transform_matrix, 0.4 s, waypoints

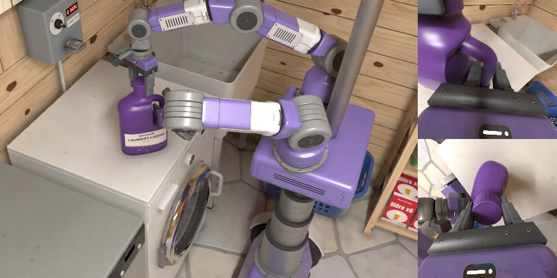R 558 84 264, 0 0 -100, 95 -31 1, 57. L 519 30 155, 70 -60 -39, -65 -76 0, 28. Camera -48 1140 1206, 24 -68 -69, -92 -39 7
right matrix: 0.314 0.949 0.005 0.558 0.949 -0.314 -0.003 0.084 -0.001 0.005 -1.000 0.264; gripper: 0.057
left matrix: 0.295 -0.652 0.698 0.519 -0.251 -0.758 -0.602 0.030 0.922 0.002 -0.388 0.155; gripper: 0.028

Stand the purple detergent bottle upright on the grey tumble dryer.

right matrix: 0.353 0.936 0.006 0.557 0.936 -0.353 -0.002 0.088 0.000 0.006 -1.000 0.264; gripper: 0.074
left matrix: 0.299 -0.645 0.703 0.522 -0.248 -0.764 -0.595 0.028 0.921 0.004 -0.388 0.155; gripper: 0.000
